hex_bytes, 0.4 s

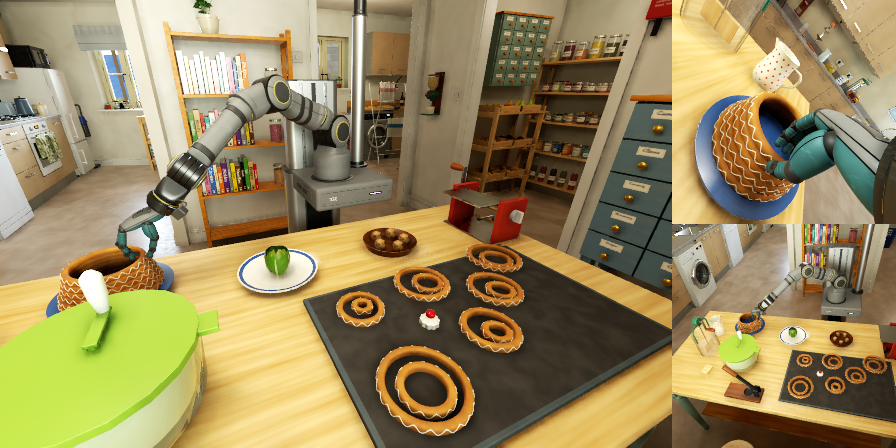R -438 335 581, -12 99 -2, -94 -12 -31, 20, tips 12 23 104, 18 56 105, 3 56 105. Base. Camera 433, 0 41 91, 100 1 0

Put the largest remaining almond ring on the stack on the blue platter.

A8D70462987383D5D3C05800800800800800800800800800800800800
